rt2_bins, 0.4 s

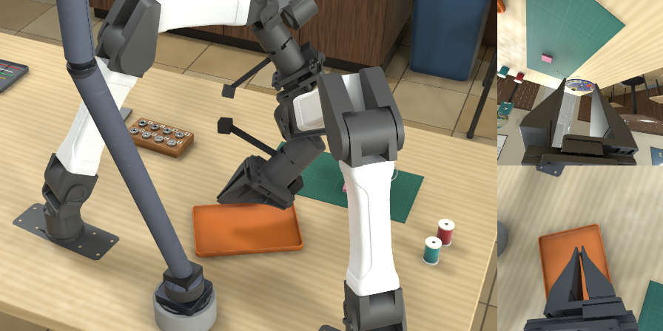R 223 64 61, -37 52 -77, 82 57 -1, 6. L 466 41 113, 20 -52 -83, 90 43 -5, 43. Camera -743 -544 1007, 69 40 -61, 50 -87 0

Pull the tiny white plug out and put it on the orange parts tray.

0 125 130 122 128 128 129 240 128 128 128 128 128 128 143
